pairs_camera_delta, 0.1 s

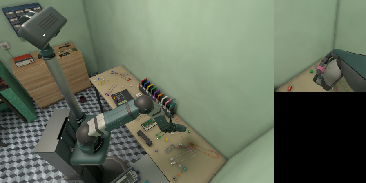R 354 280 1175, 26 7 96, 92 30 -27, 4, tips 19 33 107, 18 59 108, 7 46 63. Base. Camera 1249, 1 -69 -73

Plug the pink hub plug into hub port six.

position x=-29 y=-28 z=-11 rotation rx=+0.1 ry=-1.7 rz=-1.1 grip=-4 thumb thumb_x=+2 thumb_y=+25 thumb_z=-17 index index_x=+5 index_y=-23 index_z=-16 middle middle_x=+0 middle_y=+0 middle_z=+0 | base forward=+0 left=+0 turn_left=+0.0
